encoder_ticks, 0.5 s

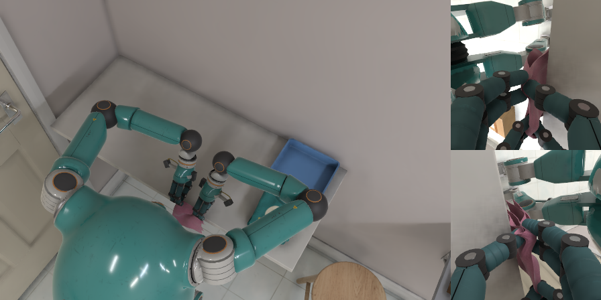R joints 89 58 -73 125 107 -78 -84, 275 -85 830, -47 15 -87, -85 19 49, 0, tips 0 -7 146, 12 4 148, -12 5 147. L joints 95 37 -72 108 110 -89 -100, 287 1 844, -53 -2 -85, 84 -19 -51, 0, tips 0 6 143, 12 -5 144, -12 -5 144. Torso joints 413. Base. Camera -254 -399 2280, 47 20 -86, 40 -92 1
3063,2703,1215,3467,3263,1156,1092,0,0,-7,146,12,4,148,-12,5,147,3128,2466,1230,3278,3297,1039,910,0,0,6,143,12,-5,144,-12,-5,144,413,0,0,2048

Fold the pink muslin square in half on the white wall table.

3079,2707,1207,3419,3266,1148,1046,0,0,25,123,12,-25,130,-12,-22,131,3138,2458,1235,3222,3288,1020,868,0,0,-19,126,12,14,134,-12,15,134,413,0,0,2048
